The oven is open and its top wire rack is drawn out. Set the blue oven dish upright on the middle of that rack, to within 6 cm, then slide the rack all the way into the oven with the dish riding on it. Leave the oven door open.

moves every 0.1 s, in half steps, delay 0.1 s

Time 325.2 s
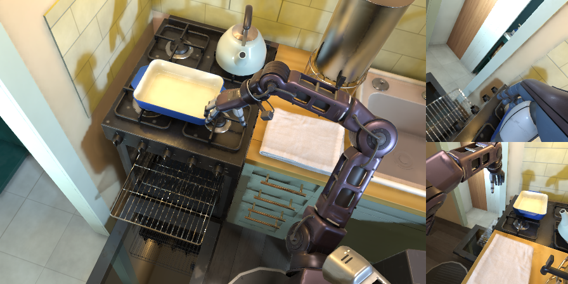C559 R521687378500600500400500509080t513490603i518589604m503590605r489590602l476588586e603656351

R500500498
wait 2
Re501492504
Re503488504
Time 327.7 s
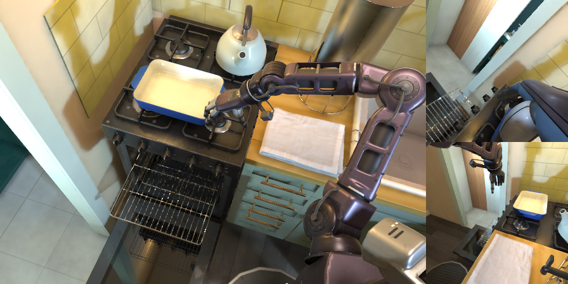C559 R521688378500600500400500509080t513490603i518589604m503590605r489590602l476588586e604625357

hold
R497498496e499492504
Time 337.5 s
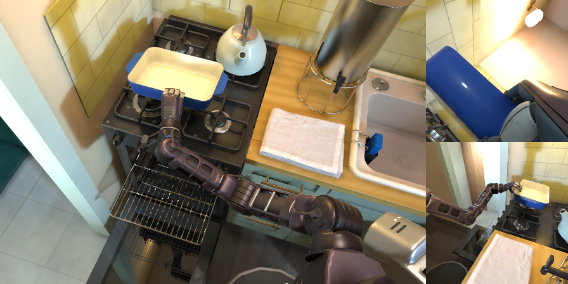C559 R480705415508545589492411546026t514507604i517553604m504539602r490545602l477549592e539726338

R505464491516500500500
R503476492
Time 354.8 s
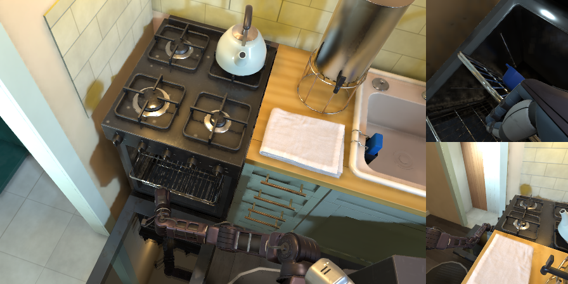C559 R467840391494587550489450586000t512534604i518540605m503541604r490541602l477543592e535795329

R520498568i501501500
R515498550t501503499
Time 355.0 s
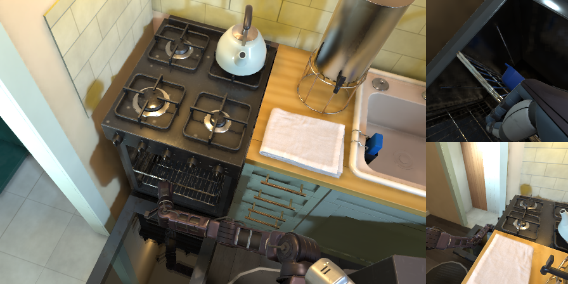C559 R468840397494587550490450586000t512534604i518540605m503541604r490541602l477543592e535793332

R511498533500502500500
R509498521i500501500
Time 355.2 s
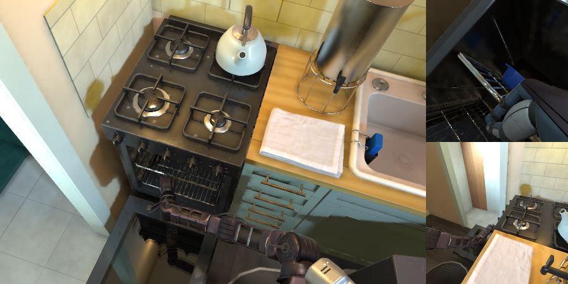C559 R470840401494587550490450586000t512533604i518540605m503541604r489542602l477543592e535792334

R506498517
R506498517
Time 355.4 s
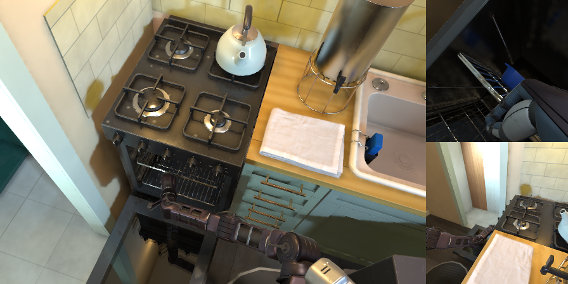C559 R470840403495587550490450586000t512533604i518540605m503541604r489542602l477543592e535791335

R504496518
R506498513
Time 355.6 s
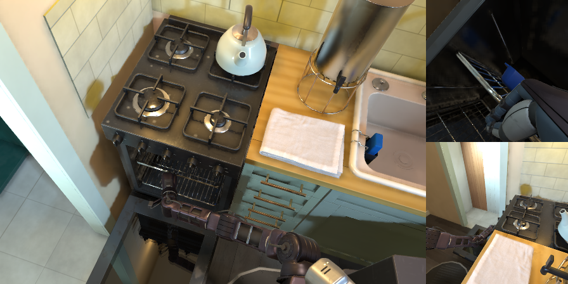C559 R471839404494586550490450586000t512533604i518540605m504540604r490537600l477543592e534791336

hold
Rt500504499l500501500
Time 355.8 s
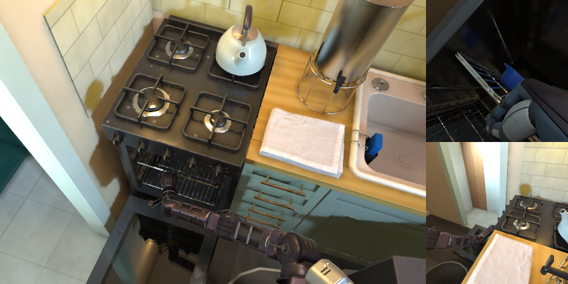C559 R471839404494586550490449586000t512533604i518540605m504540604r490537600l477543592e534791336

R503500508m500501501
R505500509
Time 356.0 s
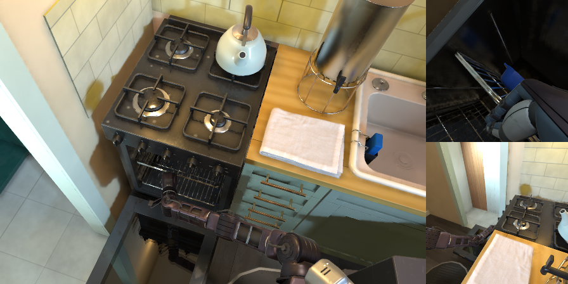C559 R471839404495586550491449586000t512533604i518540605m504540604r490537600l477543591e534790336

R505500509498498500500
R501500496
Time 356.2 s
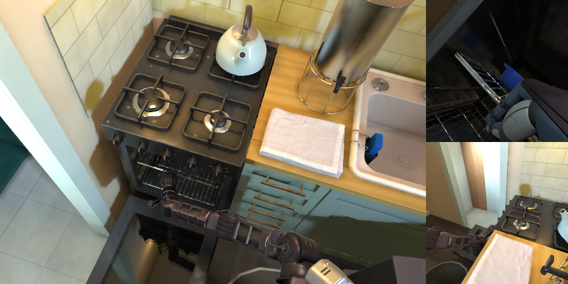C559 R471839404494586550490449586000t512533604i518540605m504539604r491536600l477542591e534790336

R495500477
R487494447t500497501i501507502m499507502r498511504l498506502
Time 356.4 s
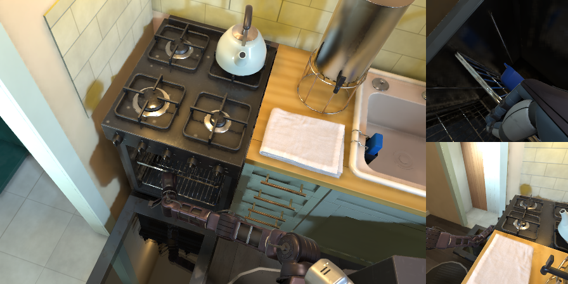C559 R470840403495586550490450586000t512533604i518540605m504541605r490541602l477544591e535791335

R479482420t500479503i501525504m499523504r498525504l496521502
R475476409t500464501i503540501m500538501r499535502l498532499
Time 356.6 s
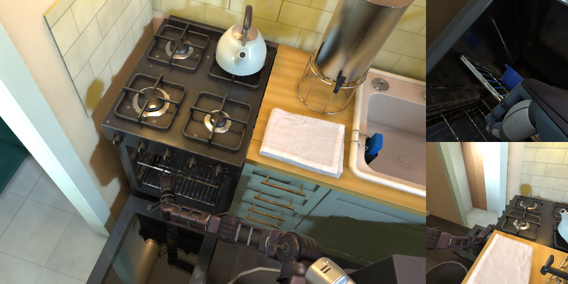C559 R468838395494587550490450586009t512527606i519548607m503550607r488551605l475552594e536794331

R473474409t500464498i500537498m501535498r500532499l501530495
R477478422498500500500t501478497i498522497m501521497r502519497
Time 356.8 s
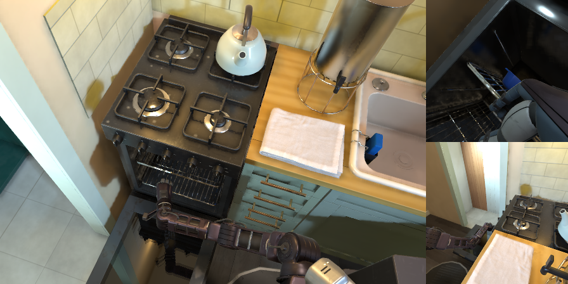C559 R465835385494587550490450586061t512502606i520575608m503576607r488575605l474575592e536796327

R485484448i498512497m500509498r502510497l502510496e493508465
R494490473r501505498l502504498
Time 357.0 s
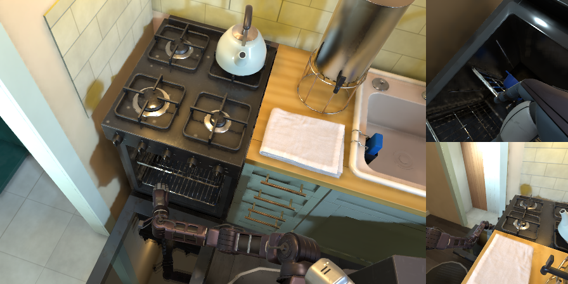C559 R463834379494587549490451587078t512493604i518584606m503584606r490584603l476584588e535797323

R499496490l501502499
Ri500502499m500501500l500502499
